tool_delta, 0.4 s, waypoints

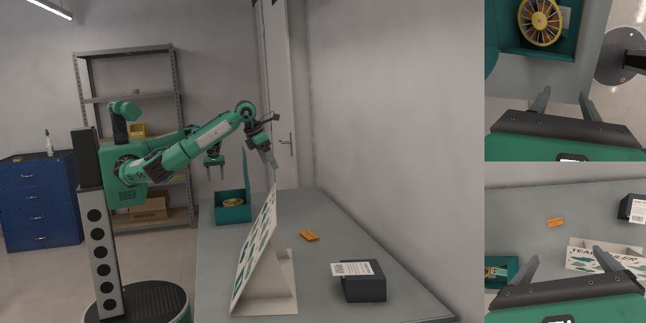R 71 306 1387, 34 94 8, 23 0 -97, 109. L -187 504 2023, -1 100 0, -100 -1 -3, 58. Base. Camera 647, -2 21 98, 100 9 0

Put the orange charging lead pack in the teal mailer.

R499499498500500500500 L499501499500500500500 B522543523
